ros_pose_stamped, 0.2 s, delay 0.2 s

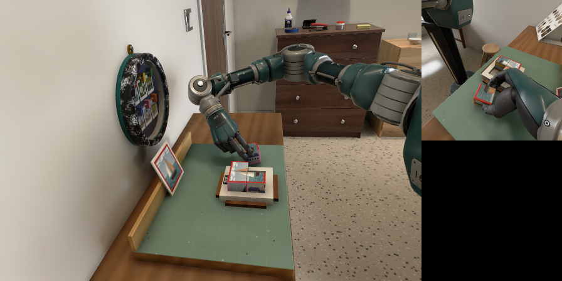R 370 -332 74, -53 -1 -85, 0 100 -1, 40, tips 15 16 124, 24 71 125, 6 71 125, -10 43 56, -22 42 51. Camera 498 345 478, -4 -88 -47, -99 8 -8
pose: {position: {x: 0.3702, y: -0.3318, z: 0.0737}, orientation: {x: -0.002, y: -0.961, z: 0.003, w: 0.275}}
gripper: {position: 0.0402}
thumb: {thumb_x: 0.0147, thumb_y: 0.0161, thumb_z: 0.1244}
index: {index_x: 0.0241, index_y: 0.0715, index_z: 0.1253}
middle: {middle_x: 0.0065, middle_y: 0.0712, middle_z: 0.1251}
ring: {ring_x: -0.0102, ring_y: 0.0425, ring_z: 0.0562}
little: {little_x: -0.0218, little_y: 0.0418, little_z: 0.0513}

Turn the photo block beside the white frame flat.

pose: {position: {x: 0.3694, y: -0.3318, z: 0.0707}, orientation: {x: -0.004, y: -0.961, z: 0.005, w: 0.278}}
gripper: {position: 0.0253}
thumb: {thumb_x: 0.0162, thumb_y: 0.0317, thumb_z: 0.1221}
index: {index_x: 0.0235, index_y: 0.0653, index_z: 0.1241}
middle: {middle_x: 0.0060, middle_y: 0.0636, middle_z: 0.1230}
ring: {ring_x: -0.0106, ring_y: 0.0421, ring_z: 0.0566}
little: {little_x: -0.0212, little_y: 0.0410, little_z: 0.0520}
